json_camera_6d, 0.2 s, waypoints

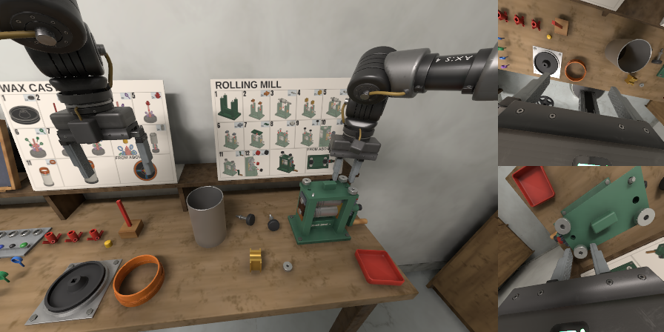R 277 32 545, 0 85 52, -97 -11 19, 34. L -268 7 381, 0 85 52, 100 -5 8, 110. Base. Camera 496, 0 -85 -52
{"right": {"position": [0.277, 0.032, 0.545], "rotation": [-0.223, 0.507, -0.833, -0.975, -0.114, 0.192], "gripper": 0.034}, "left": {"position": [-0.268, 0.007, 0.381], "rotation": [-0.097, -0.516, 0.851, 0.995, -0.050, 0.083], "gripper": 0.110}, "base": [0.000, 0.000, 0.000]}

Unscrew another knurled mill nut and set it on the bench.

{"right": {"position": [0.277, 0.031, 0.545], "rotation": [-0.724, 0.359, -0.589, -0.690, -0.375, 0.620], "gripper": 0.034}, "left": {"position": [-0.268, 0.007, 0.380], "rotation": [-0.097, -0.516, 0.851, 0.995, -0.051, 0.083], "gripper": 0.110}, "base": [0.000, 0.000, 0.000]}
